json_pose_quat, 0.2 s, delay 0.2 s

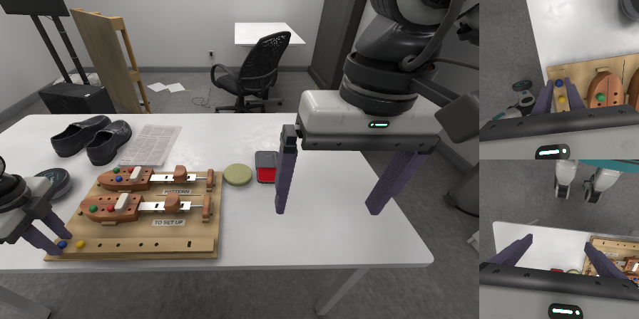R 351 -126 276, 0 0 -100, 0 100 0, 128. L 403 439 43, 0 0 -100, 100 2 0, 29. Base. Camera 154 1 534, 75 1 -66, 1 -100 0
{"right": {"position": [0.351, -0.126, 0.276], "rotation": [0.000, 0.000, -1.000, 0.000], "gripper": 0.128}, "left": {"position": [0.403, 0.439, 0.043], "rotation": [0.000, -0.698, -0.716, -0.002], "gripper": 0.029}, "base": [0.000, 0.000, 0.000]}

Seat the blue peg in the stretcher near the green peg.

{"left": {"rotation": [0.000, -0.701, -0.713, -0.002], "gripper": 0.000}}
